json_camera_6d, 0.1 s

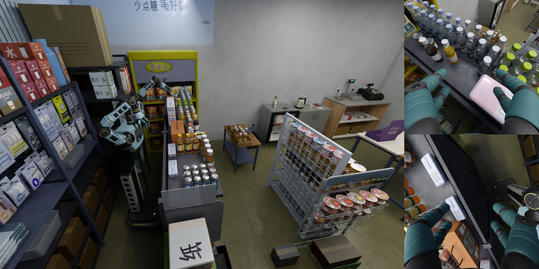R -475 -55 1353, 22 88 43, -93 6 35, 74, tips 18 -45 131, 19 45 131, -19 45 131, -19 -45 131. L -439 -563 2142, 48 37 79, 72 34 -60, 82, tips 19 49 131, 19 -50 131, -19 -49 131, -19 49 131. Base. Camera 926, 0 -86 -50
{"right": {"position": [-0.475, -0.055, 1.353], "rotation": [-0.281, 0.480, -0.831, -0.935, 0.060, 0.350], "gripper": 0.074, "thumb": [0.018, -0.045, 0.131], "index": [0.019, 0.045, 0.131], "middle": [-0.019, 0.045, 0.131], "ring": [-0.019, -0.045, 0.131]}, "left": {"position": [-0.439, -0.563, 2.142], "rotation": [0.493, -0.864, 0.100, 0.723, 0.344, -0.599], "gripper": 0.082, "thumb": [0.019, 0.049, 0.131], "index": [0.019, -0.050, 0.131], "middle": [-0.019, -0.049, 0.131], "ring": [-0.019, 0.049, 0.131]}, "base": [0.000, 0.000, 0.000]}

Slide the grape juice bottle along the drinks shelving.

{"right": {"position": [-0.473, -0.052, 1.350], "rotation": [-0.280, 0.483, -0.830, -0.935, 0.058, 0.350], "gripper": 0.074, "thumb": [0.018, -0.045, 0.131], "index": [0.019, 0.046, 0.131], "middle": [-0.019, 0.045, 0.131], "ring": [-0.019, -0.046, 0.131]}, "left": {"position": [-0.436, -0.562, 2.138], "rotation": [0.494, -0.864, 0.098, 0.724, 0.347, -0.596], "gripper": 0.082, "thumb": [0.019, 0.049, 0.131], "index": [0.019, -0.049, 0.131], "middle": [-0.019, -0.049, 0.131], "ring": [-0.019, 0.049, 0.131]}, "base": [-0.001, 0.004, 0.006]}
